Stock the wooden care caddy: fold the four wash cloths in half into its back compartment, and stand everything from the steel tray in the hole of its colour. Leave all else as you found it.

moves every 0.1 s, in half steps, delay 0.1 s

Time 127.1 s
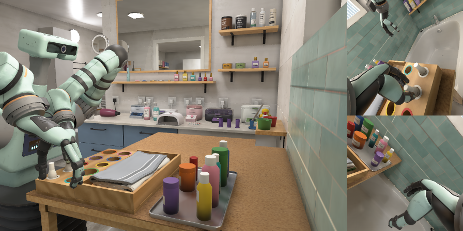C508 R450544352500600500594500467066t513500604i518578605m503578605e356508339 L419560425501600497434503575029t512481604i517440605m503440605e442475493

hold
hold
hold
L498488502
L498478502
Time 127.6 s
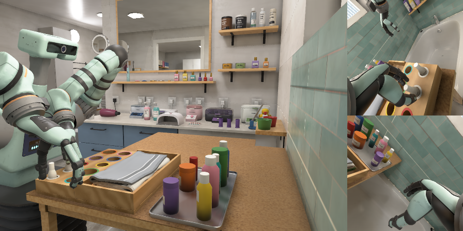C508 R450544352500600500594500467066t513500604i518578605m503578605e356508339 L419559425501600497434503575032t512483604i518438605m503438605e442475494

L500468502
L502462504t500502500i500498500m500497500
L512462505t500504500i500496500m500496500
L524466504m500496500
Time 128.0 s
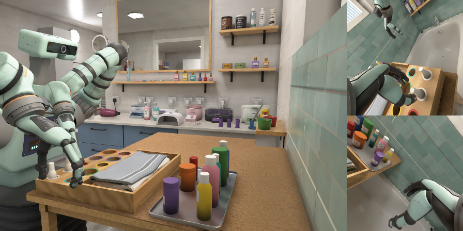C508 R450544352500600500594500467066t513500604i518578605m503578605e356508339 L420552425501600497434503575036t512485604i518437605m503436605e441472499

L538478505500498500500
L550490508
L562496508502498500500
L572498509
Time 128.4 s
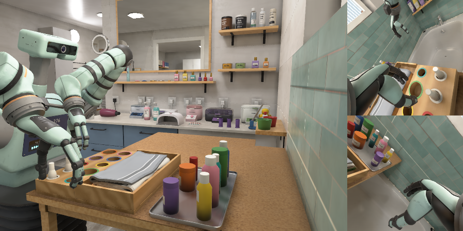C508 R450544352500600500594500467066t513500604i518578605m503578605e356508339 L431549426501600498434502575040t512487604i518434605m503434605e447475506

L577498512500496500500
L581496510
L583496510500496498500
L585498512
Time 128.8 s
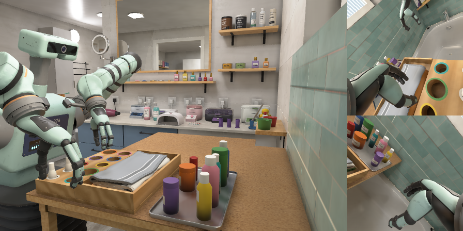C508 R450544352500600500594500467066t513500604i518578605m503578605e356508339 L450549428500600498432501573040t512487604i518434605m503434605e455482514

L585498510500498500500
L583496510500498500500
L583496510500496498500
L583496510500496498500
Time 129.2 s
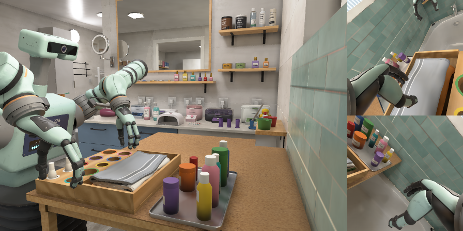C508 R450544352500600500594500467066t513500604i518578605m503578605e356508339 L469549430500600499430501572040t512487604i518434605m503434605e460488520

L583496510
L583496512500498500500
L583498512500496500500
L579498510500496498500
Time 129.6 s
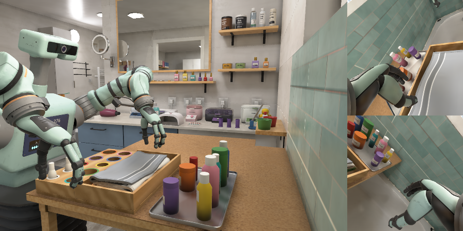C508 R450544352500600500594500467066t513500604i518578605m503578605e356508339 L488549432500600500429500570040t512487604i518434605m503434605e463495522

L574498507
L566500505500498498500
L560502498
L557506492
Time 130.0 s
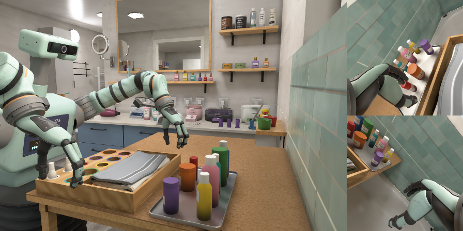C508 R450544352500600500594500467066t513500604i518578605m503578605e356508339 L504550432500600500428500570040t512487604i518434605m503434605e466500520

L549510488
L543510485e507522464
L533514488
L523518494
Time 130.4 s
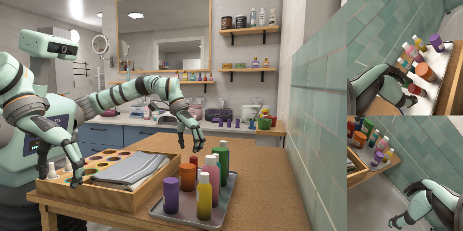C508 R450544352500600500594500467066t513500604i518578605m503578605e356508339 L514553429500600500428500569040t512487604i518434605m503434605e468505514

L512522497
L506524500
L502526502
L498524502
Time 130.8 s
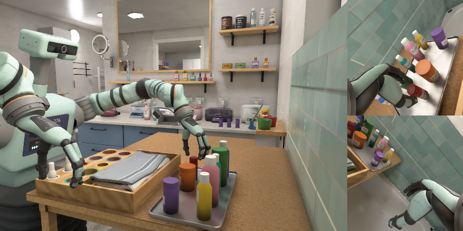C508 R450544352500600500594500467066t513500604i518578605m503578605e356508339 L516559428500600500428500569040t512487604i518434605m503434605e469509512

L498518502
L498512502
L498506502
hold
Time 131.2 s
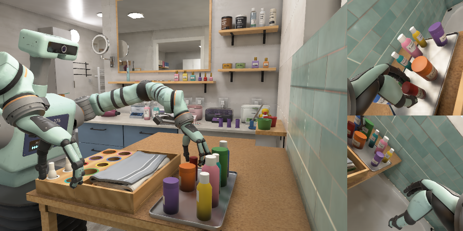C508 R450544352500600500594500467066t513500604i518578605m503578605e356508339 L516563428501600500428500569040t512487604i518434605m503434605e469510512

hold
L498496504
Lt501496500i500503500m500503500
L498496504t501494500i500505500m500505500
L496496506i500505500
Lt500496500i500505500m500505500
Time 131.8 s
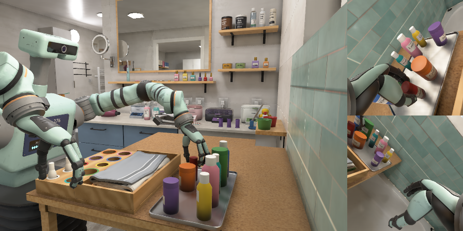C508 R450544352500600500594500467066t513500604i518578605m503578605e356508339 L516563428501600500428500569032t513482604i518438605m503438605e469510513

Lt500496500i500505500m500505500
Li500505500m500505500
Lt500496500i500505500m500505500
Lt500496500i500506500m500505500
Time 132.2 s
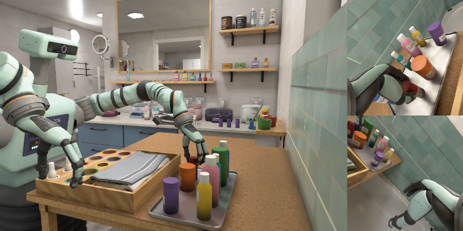C508 R450544352500600500594500467066t513500604i518578605m503578605e356508339 L516562428501600500428500569023t513479604i518443606m503444605e469510513

Lt500501500i500501500m500505500
Lm500505500
Lt500498500i499504499m501500500
Lt500490498i499507498m500500499
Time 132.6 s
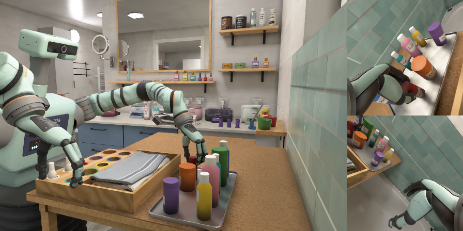C508 R450544352500600500594500467066t513500604i518578605m503578605e356508339 L516562428501600500428500569022t513481605i518445606m503448606e469510513

L498498504t501486497i499509498m500501499
Lt501488497i500508498
Lm500503499
hold
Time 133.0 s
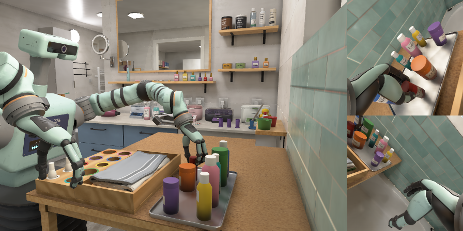C508 R450544352500600500594500467066t513500604i518578605m503578605e356508339 L516563428501600500428500569019t513478604i518445606m503447605e469510513

hold
L496488502i499509498
L494480504t501489497i499509497
L492470505500500502500i499510497
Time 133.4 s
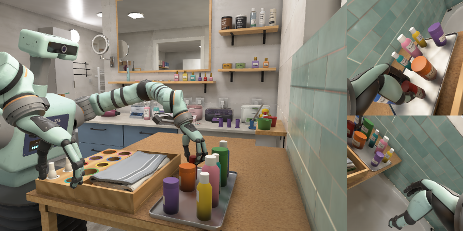C508 R450544352500600500594500467066t513500604i518578605m503578605e356508339 L515561428501600500428500569019t513478604i518445606m503447605e469509513

L492464505t501488497
L488462505
L483460507
L479456509t502487497
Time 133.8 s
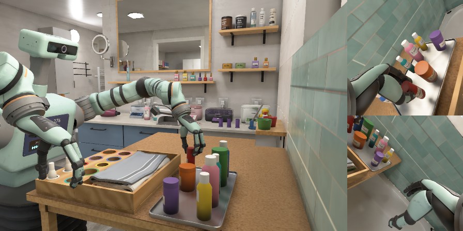C508 R450544352500600500594500467066t513500604i518578605m503578605e356508339 L513553429500600500428500569019t512478604i518446606m503447605e468505515

L473452510m500503499
L463456511e487468513
L455462511t502486497i499511497m500504499
L445474510500502500500
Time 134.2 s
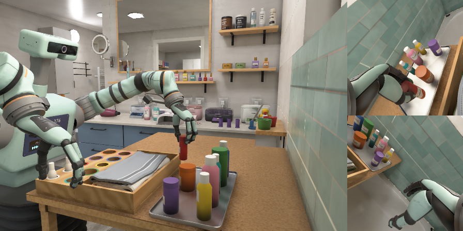C508 R450544352500600500594500467066t513500604i518578605m503578605e356508339 L506544431500600500428500569019t513478604i518446606m503447605e465498518

L435486509500504502500t501486496
L429492511500504502500
L425496511500504500500
L423498510502506500500
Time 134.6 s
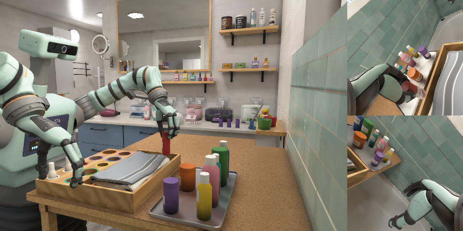C508 R450544352500600500594500467066t513500604i518578605m503578605e356508339 L490543433500600499430501571019t513478604i518445606m503447605e463493524

L423498510502506502500
L423498510500504502500
L423498510500504502500e486478505
L423498510500506502500e484476503
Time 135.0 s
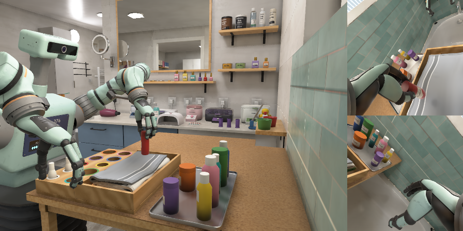C508 R450544352500600500594500467066t513500604i518578605m503578605e356508339 L474543434500600500433500574019t513478604i518445606m503447605e459488526

L421498510500506500500
L421498510502504500500
L423498510502504502500
L423498508500506502500
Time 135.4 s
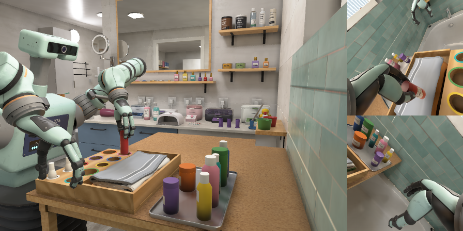C508 R450544352500600500594500467066t513500604i518578605m503578605e356508339 L457543436500600500435500576019t513478604i518445606m503447605e455483526

L423498510
L425498511500504502500
L425498511500506500500
L431498509500506500500
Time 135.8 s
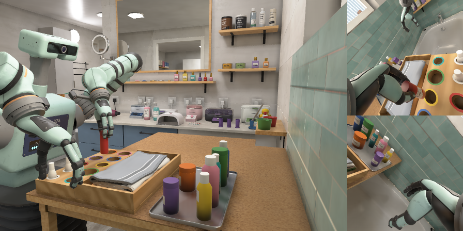C508 R450544352500600500594500467066t513500604i518578605m503578605e356508339 L440543438500600500438500579019t513478604i518445606m503447605e451477524

L439498508
L449500508502504502500
L459504507
L468508506500502500500
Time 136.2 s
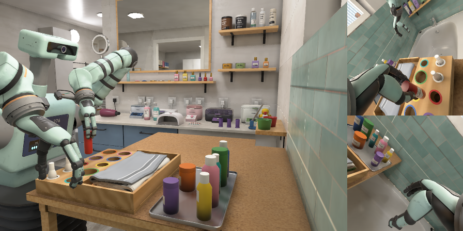C508 R450544352500600500594500467066t513500604i518578605m503578605e356508339 L429544439500600500440500580019t513478604i518445606m503447605e447473520

L474514504
L482520505
L488522503
L494518504
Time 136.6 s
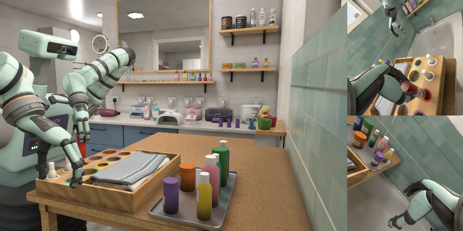C508 R450544352500600500594500467066t513500604i518578605m503578605e356508339 L425549439500600500441500580019t513478604i518445606m503447605e446473516

L498512504
hold
L498500502
hold
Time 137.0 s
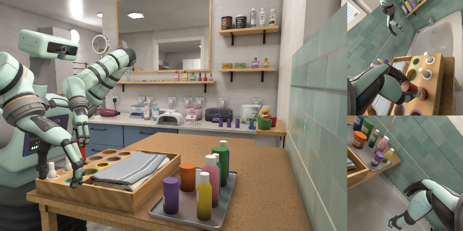C508 R450544352500600500594500467066t513500604i518578605m503578605e356508339 L424551439500600500441500580019t513478604i518445606m503447605e447473515

hold
L500498502498500500500
L502500500496500500500
L502504500
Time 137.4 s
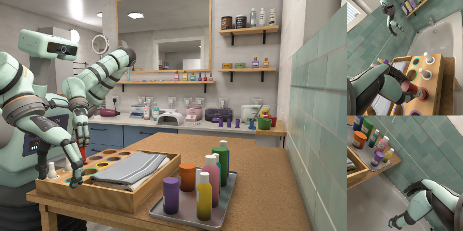C508 R450544352500600500594500467066t513500604i518578605m503578605e356508339 L425551439500600499441501580019t513478604i518445606m503447605e447474515

L500506502
L498506504
L498504502
L498506502
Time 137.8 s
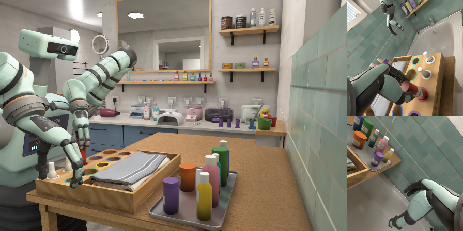C508 R450544352500600500594500467066t513500604i518578605m503578605e356508339 L425553439500600499441501580019t513478604i518445606m503447605e448474513

L498508502
L498510502
L500512504
L500512504
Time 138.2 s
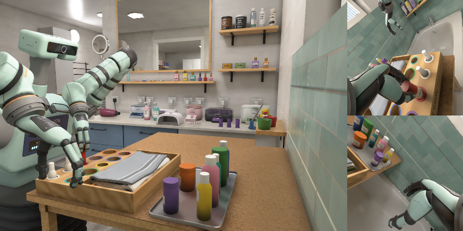C508 R450544352500600500594500467066t513500604i518578605m503578605e356508339 L425556439500600499441501580019t513478604i518445606m503447605e449476512

L498512502
L498512502
L498512504
L498508504
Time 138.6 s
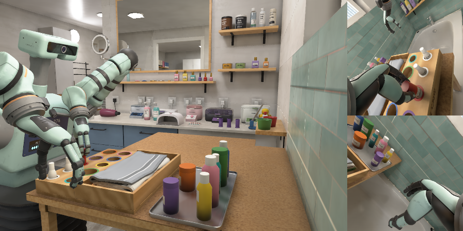C508 R450544352500600500594500467066t513500604i518578605m503578605e356508339 L425559439500600499441501580019t513478604i518445606m503447605e450477509

L500506502t500487497i500512496
L500504502
hold
hold
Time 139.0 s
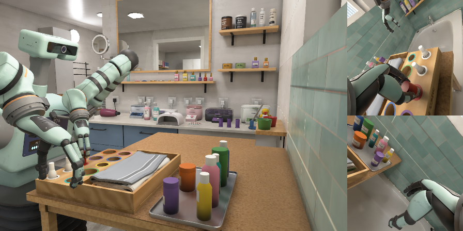C508 R450544352500600500594500467066t513500604i518578605m503578605e356508339 L425561439500600499441501580019t511478605i518446606m503447605e450478509

L498498502
hold
Lt502486496
Lt502489498i499508498m501503499
Lt501496499i500503499m500501499
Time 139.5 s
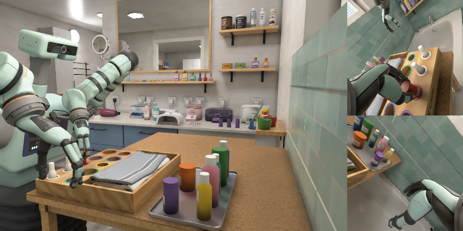C508 R450544352500600500594500467066t513500604i518578605m503578605e356508339 L425561439500600499441501580019t511478605i518446606m503447605e450478508

Lt500501500i500499500m500499500
Lt500501500i500499500
Lt500502500i500498500m500498500
Lt500502500i500498500m500497500
Lt500505500i500493500m500493500
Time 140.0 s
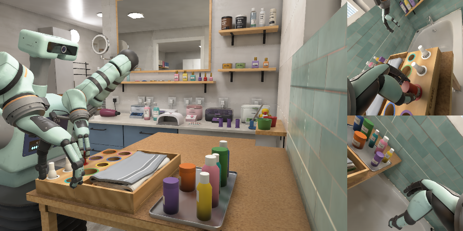C508 R450544352500600500594500467066t513500604i518578605m503578605e356508339 L425561439500600499441501580024t511481605i519444606m503445605e450478508

Lt501508500i500490500m500489500
Lt501506500i499492500
Lt501503500
hold
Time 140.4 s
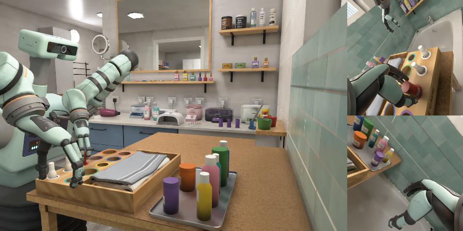C508 R450544352500600500594500467066t513500604i518578605m503578605e356508339 L425561439500600499441501580041t512488605i518434606m503434605e450478508

hold
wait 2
R502496506t500501500i500499500m500499500 L498490504i500499500m501499500
R507498513500498500500 L498478504
R515498519 L500468504
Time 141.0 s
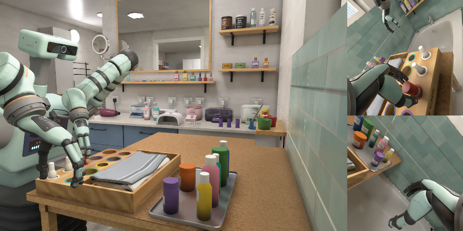C508 R451544353500600500595500468065t513500604i518578605m503578605e357508339 L425559439500600499441501580041t512488605i518434606m504434605e450477510

R520498524500498500500t500501500 L502460504
R524498528500498500500 L507460511
R526498530500498500500 L515466519
R524498530500496500500 L524476530500496500500
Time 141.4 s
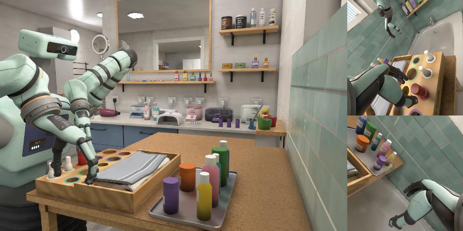C508 R456545358500600500595500469064t513501604i518578605m503578605e364508339 L427551441500600499441501580042t512488605i518434606m504433605e448475518

R520498530500496500500 L533484541500492500500
R520498534500496500500 L541488549500492498500
R523498538500494498500e536496507 L544490553502492498500
R522498532e531494508 L537492545502494500500e496510560
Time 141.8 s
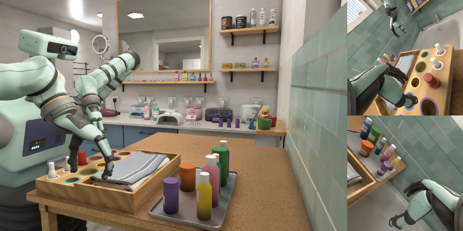C508 R461545365500600500596500473064t513501604i518578605m503578605e371508340 L436549451500600499436501577042t512488605i518434606m504433605e450477533

R514498523500498500500 L526496530502496500500e444456532
R511498519500498500500 L522494526502496498500e401420515
R509498519 L520488526500494498500e419442514
R511498521500498500500 L524488528500494500500e468486526
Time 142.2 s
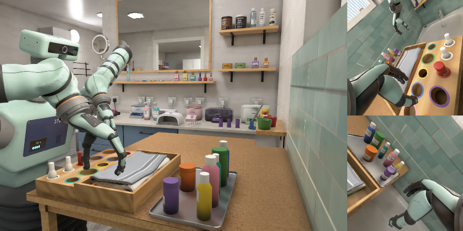C508 R464545369500600500597500474064t513501604i518578605m503578605e376507341 L441548457500600499434501575042t512488605i518434606m504433605e434466539

R522500532500496500500 L541490543502494500500
R533500543498494500500 L556490560502492500500
R535498549498494500500 L559490568500490498500e514554585
R531498548500494498500 L555488566500490498500e520570586
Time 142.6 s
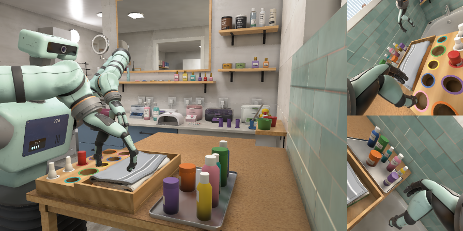C508 R471546377499600500598501478064t513501604i518578605m503578605e384507344 L452546468500600499430501571042t513488605i518434606m504433605e435474555

R529498548500494498500 L553486564502488498500e520580578
R531500548500494498500 L558488562502488498500e513580569
R536502551500494500500 L562490561502490498500e506572559
R540502555500494500500 L564490559502490500500e501562546
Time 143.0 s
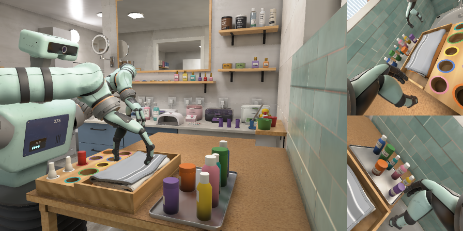C508 R479547388500600500598500482064t513501604i518578605m503578605e395507349 L465544482500600499424501565042t513488605i518434606m504433605e437491571

R542504559500494498500 L564492559502488500500e495548536
R542504561500494498500 L564492557502488498500
R542502561500492498500 L564492555502490498500
R542504559500492498500 L564492555500490498500
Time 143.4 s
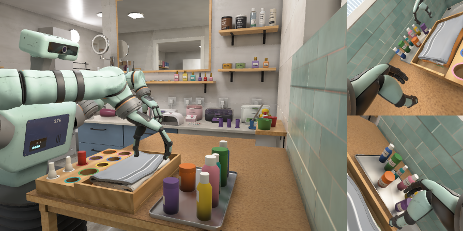C508 R489548402500600500599500487064t513501604i518577605m503578605e407507357 L480543494500600500419500559042t513488605i518434606m504433605e435500578

R540504557500494498500 L562492553500490498500
R538504555500494498500 L559492550502490498500
R541506543500494498500 L555492544502490498500
R542508529502496498500 L549492538500492498500
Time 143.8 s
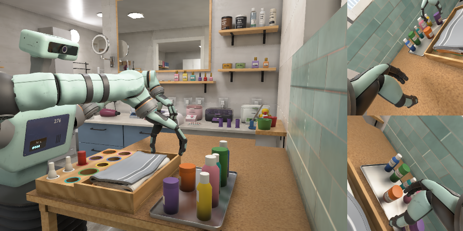C508 R498550413500600499600500492064t513501604i518577605m503578605e417508367 L494542506500600500415500553042t513488605i518434606m504433605e434503580

R543512511502498498500 L542492531500492498500
R542516497500498498500 L532492524
R535520492 L525494518500496500500
R525522492 L519494513
